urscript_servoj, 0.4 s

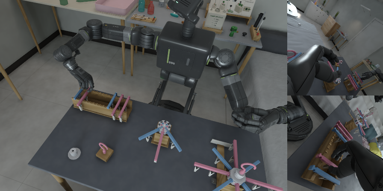R joints 104 83 -92 88 128 -83 -97, 434 -434 112, 18 2 -98, -11 99 0, 23, tips 15 28 124, 24 66 126, 7 66 126, -10 40 66, -22 40 59. L joints 47 36 27 102 100 -95 53, 465 302 331, -9 -98 -19, -100 10 -1, 23, tips 15 -28 124, 23 -66 125, 6 -66 125, -10 -40 66, -21 -39 59. Torso joints 169. Base. Camera 1001 114 861, -64 -23 -73, -39 92 6
servoj([1.8067, 1.4520, -1.6030, 1.5394, 2.2325, -1.4548, -1.6851]) # right
rq_move(194) # right
set_thumb([0.015, 0.028, 0.124]) # right
set_index([0.024, 0.066, 0.126]) # right
set_middle([0.007, 0.066, 0.126]) # right
set_ring([-0.010, 0.040, 0.066]) # right
set_little([-0.022, 0.040, 0.059]) # right
servoj([0.8235, 0.6250, 0.4694, 1.7847, 1.7377, -1.6580, 0.9225]) # left
rq_move(194) # left
set_thumb([0.015, -0.028, 0.124]) # left
set_index([0.023, -0.066, 0.125]) # left
set_middle([0.006, -0.066, 0.125]) # left
set_ring([-0.010, -0.040, 0.066]) # left
set_little([-0.021, -0.039, 0.059]) # left
set_torso([0.169])
set_base([0.000, 0.000, 0.0000])

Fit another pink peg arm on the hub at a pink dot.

servoj([1.8056, 1.4485, -1.6028, 1.5408, 2.2323, -1.4509, -1.6821]) # right
rq_move(193) # right
set_thumb([0.015, 0.027, 0.124]) # right
rq_move(193) # left
set_base([0.000, 0.000, 0.0001])
